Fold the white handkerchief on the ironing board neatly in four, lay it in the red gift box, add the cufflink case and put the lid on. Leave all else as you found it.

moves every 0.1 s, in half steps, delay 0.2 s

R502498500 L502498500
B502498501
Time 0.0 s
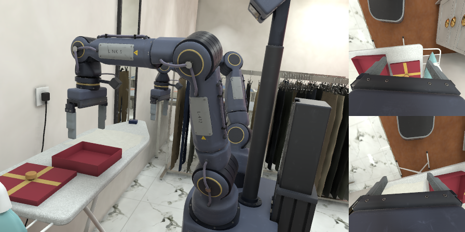C513 R490575531500600500460500408110e567508546 L444565426500600500460500408110e515504394

B507491504
B515482508
R501502506 B522473512
B528465516
B534458519
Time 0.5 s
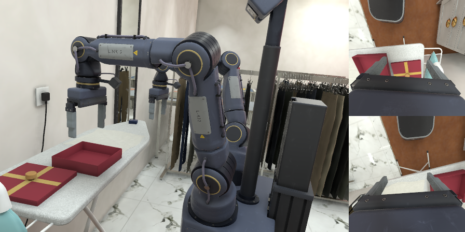C513 R486574537500600500462500407110e562508555 L442565431500600500462500407110e514504401

B539453521
B541451522
B542449523
B542449524
B542449523
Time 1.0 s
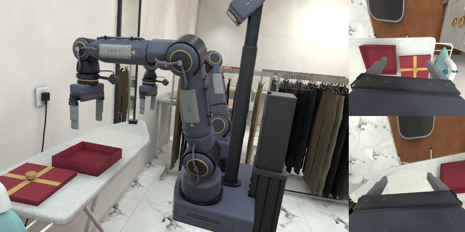C513 R470575561500600500470500405110e545508584 L435565452500600500470500405110e509504427

B539453521
B536456520
B531463517
B524471513
B517479510
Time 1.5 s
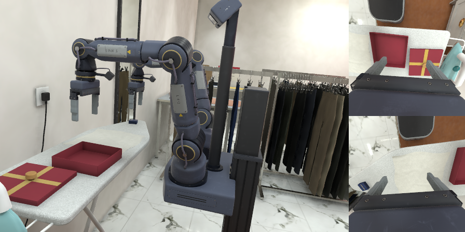C513 R453575583500600500477500403110e526508612 L426565472500600500477500403110e502504452

B510487506
hold
hold
hold
hold
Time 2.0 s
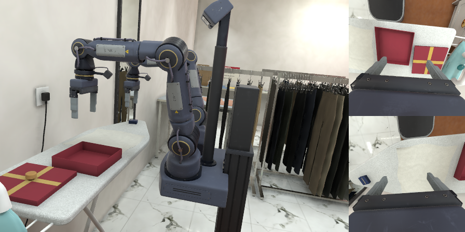C513 R449574588500600500479500402110e521508618 L424564476500600500479500402110e500504458

L500500502
hold
hold
R493504504500486500488 L495506515502516502488
R481510508500472500477 L485514534502530502477
